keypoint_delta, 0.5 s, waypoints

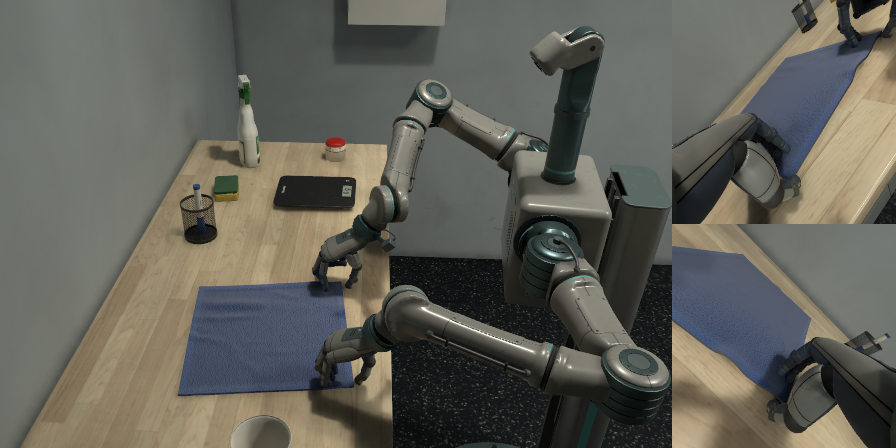R 2 859 1122, -2 100 0, -100 -2 -8, 35, tips 15 22 122, 24 72 123, 6 72 122, -8 32 78, -18 32 70. L 18 859 848, -3 100 1, 94 3 -34, 34, tips 15 -23 122, 21 -72 123, 4 -72 123, -12 -73 120, -28 -74 108. Camera 874, 0 53 85, 100 0 0

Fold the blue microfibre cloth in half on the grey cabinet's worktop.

R499504500497501500506502501t500503500i500498500m500497501r500500500l500500500 L498504500499499502507501498t501495499i500500500m500502499r500505500l500505500
